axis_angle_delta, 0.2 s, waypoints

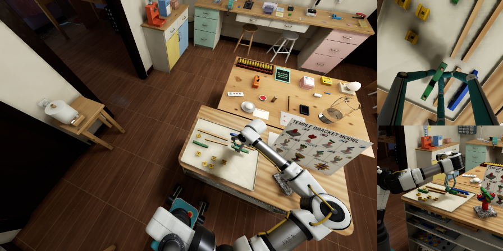R 650 -120 67, 0 0 -100, 99 13 0, 10, tips 0 -19 199, 6 6 198, -5 5 198. Base. Camera 221 27 932, 41 24 -88, 50 -87 -1

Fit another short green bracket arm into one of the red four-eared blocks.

position: 0.0 -0.2 0.3; rotation: -0.37 -0.22 -0.90 0.1; gripper: 0.0; thumb: 0.0 0.9 -0.2; index: -0.5 -0.6 -0.2; middle: 0.6 -0.7 -0.3
base: 0.0 0.0 0.0
